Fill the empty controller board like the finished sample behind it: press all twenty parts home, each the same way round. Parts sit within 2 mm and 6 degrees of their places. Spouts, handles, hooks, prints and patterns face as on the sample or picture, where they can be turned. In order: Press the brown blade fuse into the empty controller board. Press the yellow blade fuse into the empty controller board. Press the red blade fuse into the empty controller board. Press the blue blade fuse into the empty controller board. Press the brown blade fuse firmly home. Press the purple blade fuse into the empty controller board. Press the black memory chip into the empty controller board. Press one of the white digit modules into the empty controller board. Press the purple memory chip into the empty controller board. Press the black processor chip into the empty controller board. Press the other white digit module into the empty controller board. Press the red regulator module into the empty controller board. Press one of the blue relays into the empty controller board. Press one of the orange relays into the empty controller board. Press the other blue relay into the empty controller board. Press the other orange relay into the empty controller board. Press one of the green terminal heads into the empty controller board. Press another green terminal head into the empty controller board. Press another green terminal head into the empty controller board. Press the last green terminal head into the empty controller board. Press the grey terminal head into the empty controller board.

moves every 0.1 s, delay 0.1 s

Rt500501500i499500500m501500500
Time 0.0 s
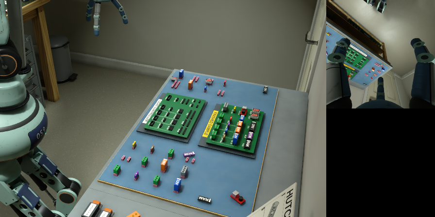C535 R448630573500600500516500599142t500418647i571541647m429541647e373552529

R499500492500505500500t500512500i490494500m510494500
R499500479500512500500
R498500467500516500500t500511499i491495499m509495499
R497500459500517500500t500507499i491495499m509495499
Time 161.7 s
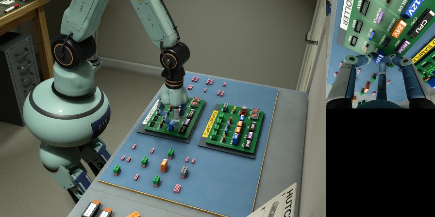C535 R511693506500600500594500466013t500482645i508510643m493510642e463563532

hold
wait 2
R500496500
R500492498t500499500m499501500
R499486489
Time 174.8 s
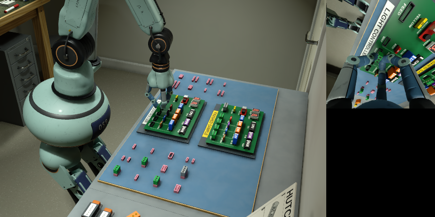C535 R500692530500600498595499470006t500485645i505507643m496507643e452557542

R499503501500504500500
R499504500
R500506500
R500507500
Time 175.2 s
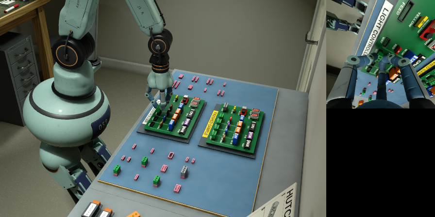C535 R500693530500600498594499465006t500485645i505507643m496507643e453557542

R500508500t500534475
R500510500
R500512500
R500513500
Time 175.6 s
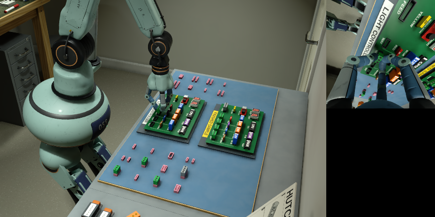C535 R500695530501600498594499465006t500486645i505508643m496508642e455558541

R500511500i467476463
hold
hold
R500504500t500519490i481486485m518486486
R500498500t500501500i499500500m501500500
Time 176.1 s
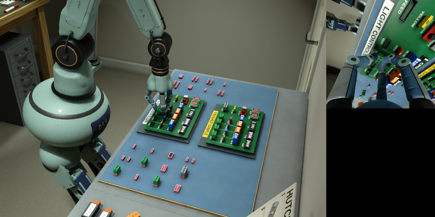C535 R500696530501600498594499465006t500486644i505508643m496508642e456558541

R500497500t500498500i501501500m499501500
Rt500496499i503502499m497502499
Rt500497499m497501499
hold
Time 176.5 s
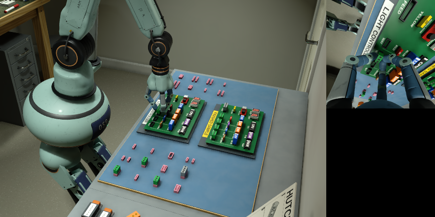C535 R500695530500600498594499465012t500482645i508510644m494510643e455558541

Rt500501500i501500500
hold
hold
R500496500
R500491498t500498500i505502501m496501501
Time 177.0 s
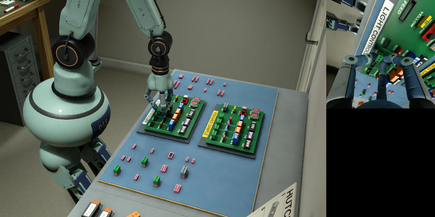C535 R500695530500600498594499465014t500482645i509510643m492511642e455558541

R498483488t500496501i508501502m492501502
R496478475i509501502m491501503
R493484461501500500500t500497502i507500502m492501503
R492495451t500498501
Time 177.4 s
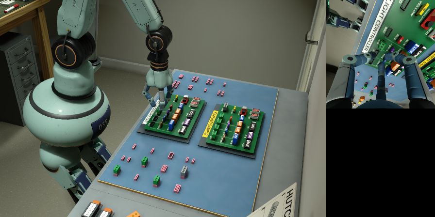C535 R499687523501600498594499465025t500479645i517511645m484511645e448556542

R492500446
R491501446t500499500m498500501
R490501445i501501501
R491501445
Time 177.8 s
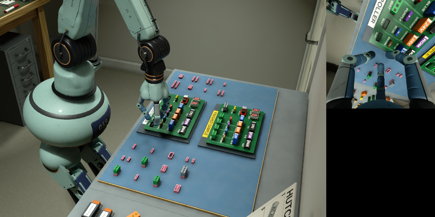C535 R495687500501600500594499465030t500477646i519511646m480512646e450557536

R491501445500500501500
R491501446
R492506449
R493512454
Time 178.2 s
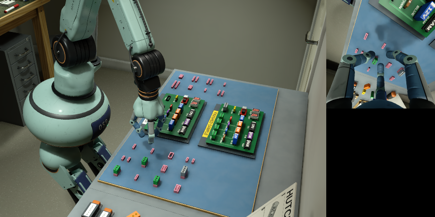C535 R490687476500600500594500465031t500477646i520512647m480512647e453560526

R496518471
R499521488
R500514498500500500500
R500505500
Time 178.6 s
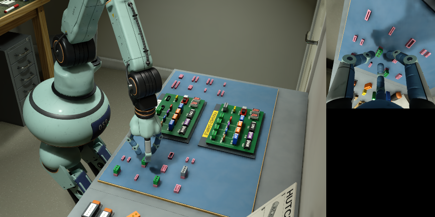C535 R489694465500600500594500465031t500477646i520512647m480512647e457566515

hold
hold
R500504500
R500508500
R500510500
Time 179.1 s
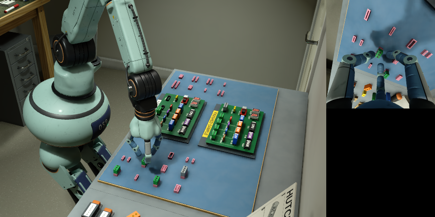C535 R489695465500600500594500465031t500477646i520512647m480512647e458567514

R500509500t500504500i496497500m505497500
R500507500
R500504500t500504500i495497500m505497500
R500502500t500504501i495497500m505497500
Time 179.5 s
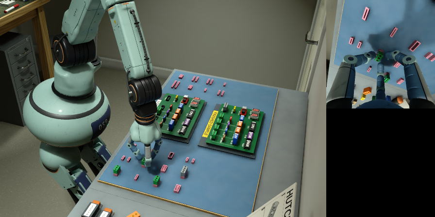C535 R489699465500600500594500465025t500479646i518510647m483510647e460568512

Rt500504501i495497500m505497500
Rt500505500i495497500m505497500
Rt500507496i491495495m509495495
Rt500522487i474485480m526485480
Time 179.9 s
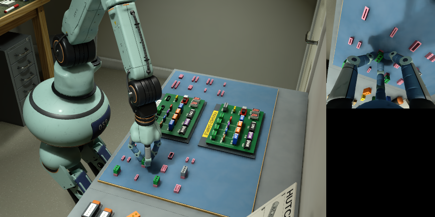C535 R489699465500600500594500465017t500483648i514508648m486508648e460569512

Rt500533476i462477462m538477462
R500499500t500537472i465476462m534476462
R500494500t500536473i467477463m533477463
R500488502t500535474
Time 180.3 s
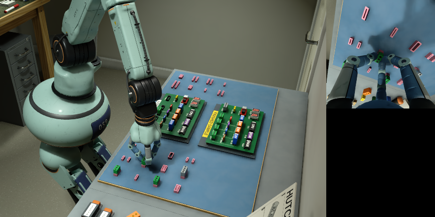C535 R489700465500600500594500465006t500485646i505507643m495507643e460569512

R501480510
R502476520500499500500
R503480532500498500500
R504487542500498500500
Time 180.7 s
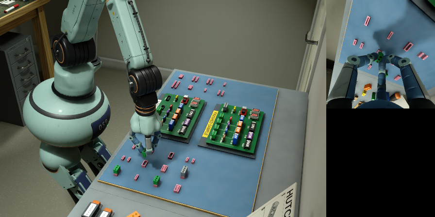C535 R489692470500600500594500466006t500485646i505508643m495507643e456564518

R505493547
R505497547500499500500
R505499547501498500500
R505501546501498500500
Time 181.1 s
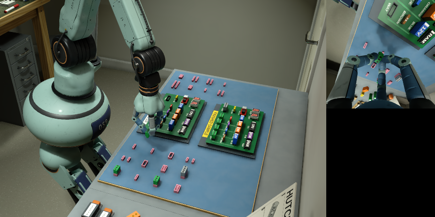C535 R491688489500600499595500468006t500485645i505508643m495507643e452559530

R505503545
R504504542501499500500
R503507529
R502510515501499500500
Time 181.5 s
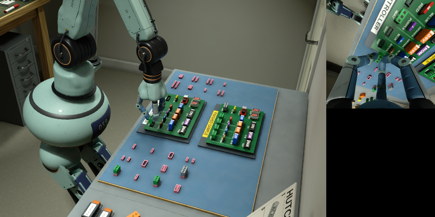C535 R493689509500600499595500470006t500485645i505508643m495507643e449556538

R501508505
hold
hold
hold
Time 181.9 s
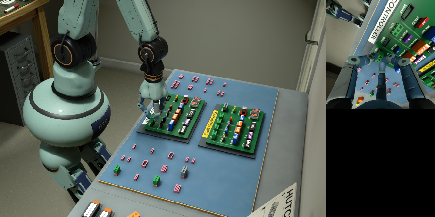C535 R494692513500600500596500471006t500485645i505508643m495507643e451557537

R499501499501502500500
R499502499501504500500
R499503499501503500500
R500504500
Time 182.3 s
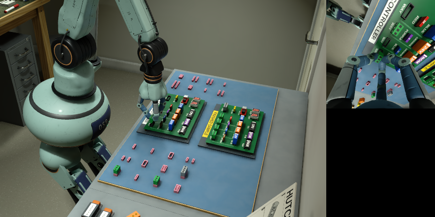C535 R494692512500600501595500468006t500485645i505508643m495507643e452557537

R500506500
R500507500
R500508500
R500510500
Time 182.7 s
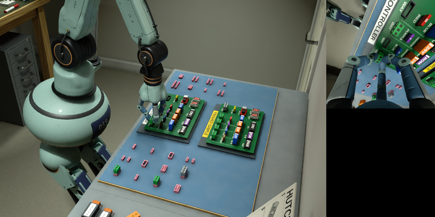C535 R494694512500600501594500467006t500485645i505508643m495508643e453558536

R500512501
R500512500
R500510500i468476464
hold
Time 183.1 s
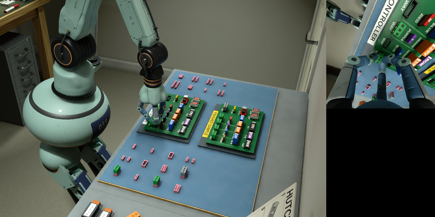C535 R494696512500600501594500467006t500486645i505508642m495508643e455559535

hold
R500503500t500519490i481486485m519486485
R500498500t500501500i499500500m501500500
R500497500t500498500i501501500m499501500
Rt500496500i503502500m497502500
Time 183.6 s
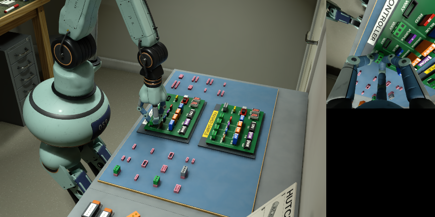C535 R494695512500600502594500467008t500485646i505508643m495508644e454558535

Rt500497499i503501499m497501499
hold
Rt500500499i504501500m496501500
hold
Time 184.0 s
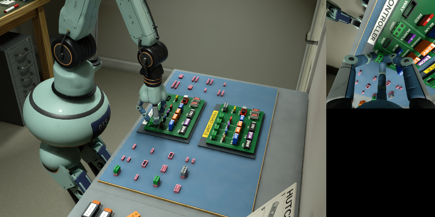C535 R494695512500600502594500467015t500481645i509510643m492510643e454558536

Rt500500501i504501501m495501501
Rt500498501i505500502m494501502
Rt500497502i506500503m494500503
Ri506500502m495500502
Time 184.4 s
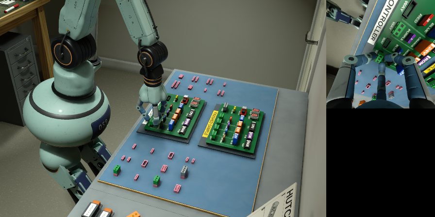C535 R494695512500600502594500467020t500481646i513511644m487511644e454558536

Ri504500502
Rt500499500m498500501
hold
R500496500i501500500
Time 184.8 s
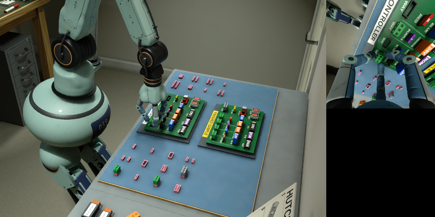C535 R494695512500600502594500467028t500478647i519511647m481511647e454558536

R499491499t500499500i501501500m499500500
R496479493m499500500
R493470484499501500500t500499500
R486477469i501500500
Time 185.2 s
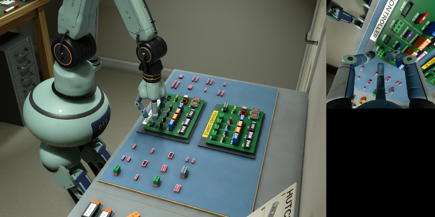C535 R493688510500600501594500467030t500477647i520512647m480511647e450557538

R480491456
R478499449
R478501448
R477500449
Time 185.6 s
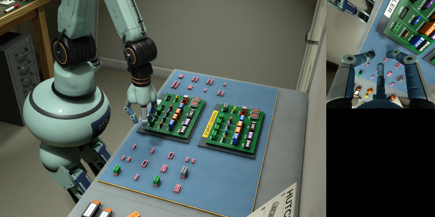C535 R484684491500600501594500466031t500477647i520512647m480511647e446556536

R476500449
R477501449
R478503449
R480511453499501500500
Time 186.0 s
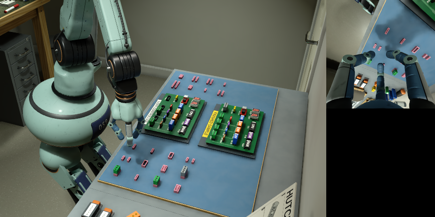C535 R474684469500600501594500467031t500477647i520512647m480511647e447558526

R483520461
R489524477
R496524491
R500515499
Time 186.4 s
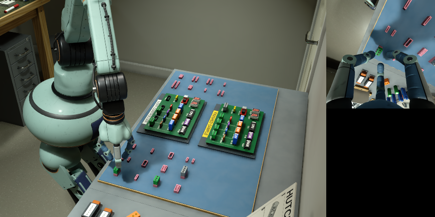C535 R468692456500600501594500466031t500477647i520512647m480511647e449564512

hold
R500500501499500500500
hold
R500500500
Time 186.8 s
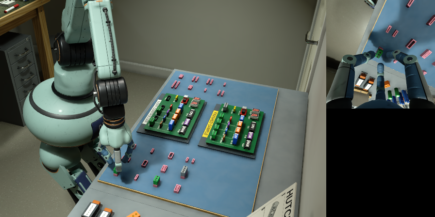C535 R468695456500600500594500466031t500477647i520512647m480511647e450566510

R500501500
R500504500
R500508500
R500510500
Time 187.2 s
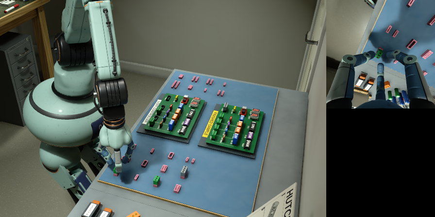C535 R468696456500600500594500466031t500477647i520512647m480511647e450566510

R500509500t500505500i495497500m505497500
R500506500
R500504500t500505500i495497500m505497500
Rt500505500i495497500m505497500
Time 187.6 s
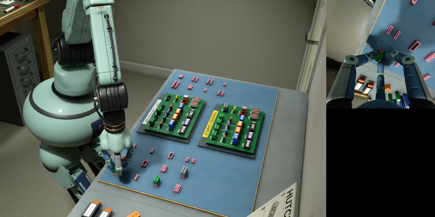C535 R468699456500600500594500466022t500481647i517510647m484509647e451567507

Rt500505500i495497500m505497500
Rt500499500i495497500m501499500
Rt500508496i490495494m510494494
Rt500523487i474485480m527484479
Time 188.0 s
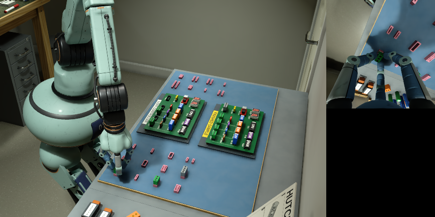C535 R468699456500600500594500466017t500482647i513508648m486508648e451568507

Rt500534477i464478464m537478464
R500499500t500529481i475482477m525482478
R500494500t500528482i476482477m525482477
R500487500t500528482i475482477m525481476
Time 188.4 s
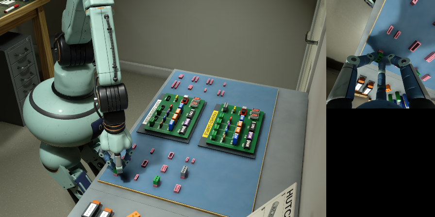C535 R468699456500600500594500466006t500484646i505507643m495507643e451568507

R501473503t500529482i474481476m526481475
R504463509499500501500t500529481i474481475m527480474
R510468524499499501500t500530480i473480473m527480473
R517481539t500533477i470479468m530478468
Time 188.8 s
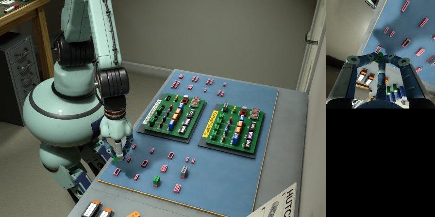C535 R469687459500600499594500466006t500484646i505507643m495507643e449563515

R521493546500499500500t500536474i468477464m533477463
R522498549500499500500
R522500551t500535474
R522500550500499500500
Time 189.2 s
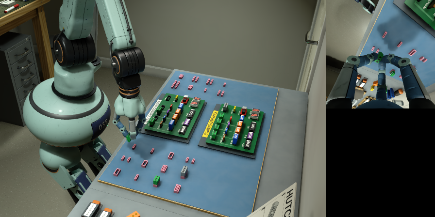C535 R478684479499600498594500467006t500485646i505507643m495507643e447557529

R522501550501498500500
R522501550
R523500549500499499500
R522501549500499500500
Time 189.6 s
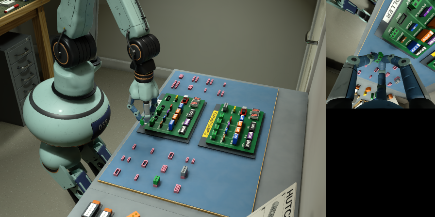C535 R488684501499600498595500469006t500485645i505507643m495507643e445555538

R521505548501499500500
R519512543501499500500
R513518527
R506520511
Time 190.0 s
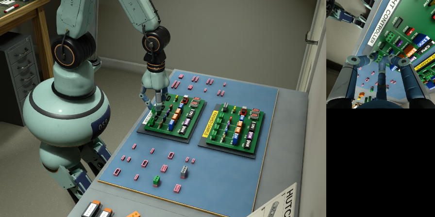C535 R496687520499600497596500471006t500485645i505507643m495507643e446555542

R502514502
hold
hold
hold
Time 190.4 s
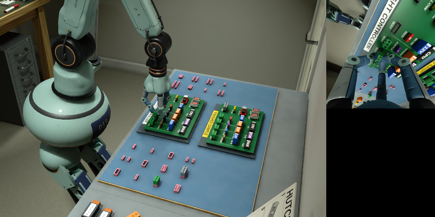C535 R497692521499600498596500470006t500485645i505508643m495507643e452557540

R500501501500501500500
R499503501501503500500
R499504501
R500504500
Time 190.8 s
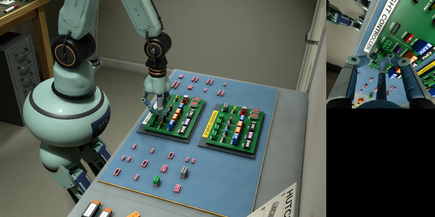C535 R497692521499600499595501468006t500485645i505508643m495507643e452557540

R500506500
R500507500
R500508500
R500511500
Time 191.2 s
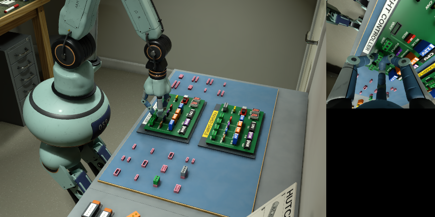C535 R497694521499600499595501468006t500485645i505508643m495508643e454558539

R500512500
R500511500
R500511501
hold
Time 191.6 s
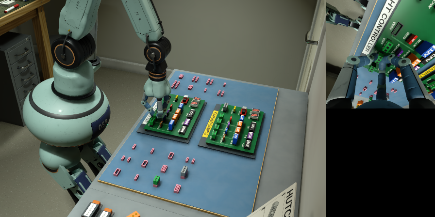C535 R497696521499600499595500468006t500486645i504508642m495508643e456558538

hold
R500504500t500519489i481486485m519486484
R500498500t500499500i499500500m501500500
R500497500t500498500i501501500m498501500
Rt500497500i503502500m497502500
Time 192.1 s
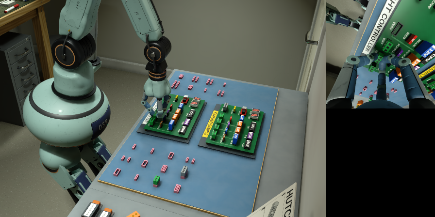C535 R497695521499600499595501468008t500484645i505508643m494508643e455558539

Rt500497499i503501499m497501499
hold
Rt500500499
Rt500501500
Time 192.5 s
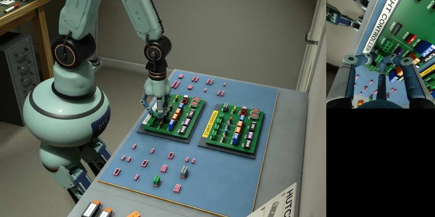C535 R497695521499600499595501468015t500480645i508510643m491510643e455558539

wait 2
R500496500
R500491498t500498501i505501502m495502502
R500485486t500497502i508501503m492502503
R501482471t500496501i509501503m492501503
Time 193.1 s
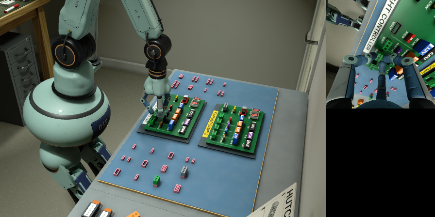C535 R497693521499600499595501468016t500481645i509510643m490510643e453557539

R501486458t500497501i507501502m494500502
R501493451500501500500m496500501
R502497448i503501501
R502499447500500500500i502500501
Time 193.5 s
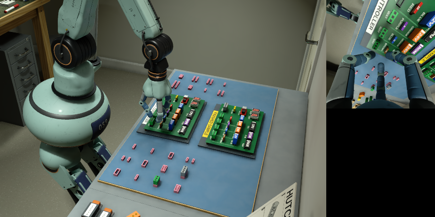C535 R497687505499600499595500467028t500477646i518511646m482511646e451557536

R501500447500500500500m499500500
R501500447
R502500446499501500500
R501501447
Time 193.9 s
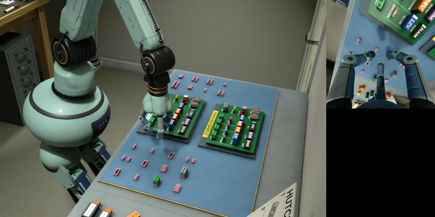C535 R497687482499600500594501467030t500477647i520512647m480511646e456561526

R501502448
R502503448
R502507450499500499500
R501512454500501499500
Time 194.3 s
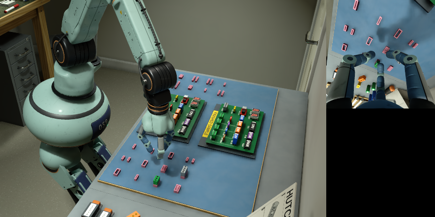C535 R498687459499600500594501466030t500477647i520512647m480511646e460568513

R500517469
R500518486
R501511497
hold
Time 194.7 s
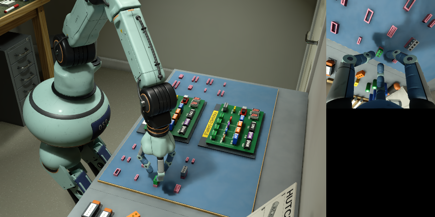C535 R498694445500600501594500466030t500477647i520512647m480511646e463576503

hold
hold
R500505500
R500509500
